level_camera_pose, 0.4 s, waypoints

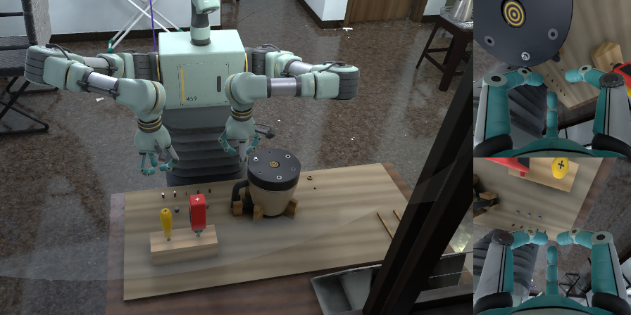R -202 776 851, 1 100 0, -100 1 8, 17, tips 0 -16 133, 14 8 132, -14 8 133. L 32 804 948, 1 100 0, 9 0 -100, 37, tips 0 31 135, 20 -12 132, -21 -12 131. Base. Camera 1046, 2 65 76, 100 -3 0
R450694463501600500400501508017t500500500i500500500m500500500 L508701487501600500509500400037t500500500i500500500m500500500 B500500500

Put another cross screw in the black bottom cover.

R429693454500600500400500508017 L480713492501600501517500401031t500493497i501500501m498499501
